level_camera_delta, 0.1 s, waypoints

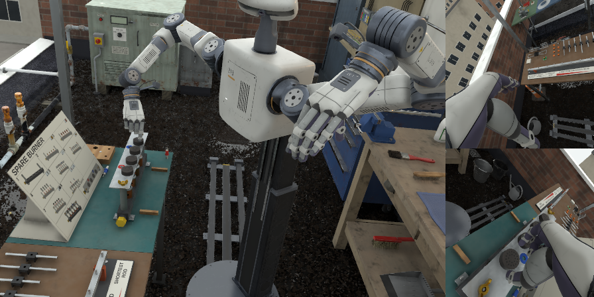R -258 789 1363, -1 100 1, 33 1 -94, 34, tips 15 13 124, 15 80 125, 6 44 73, -10 40 62, -22 39 57. L 205 337 612, 0 100 0, 84 0 54, 96, tips 15 12 123, 21 -106 124, 4 -106 125, -13 -107 122, -28 -104 102. Base. Camera 1832, 5 52 86, 99 -10 0

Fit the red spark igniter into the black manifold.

R500500500500500500499t500500500i500500500m500500500r500500501l500500501 L500500500 B500500500
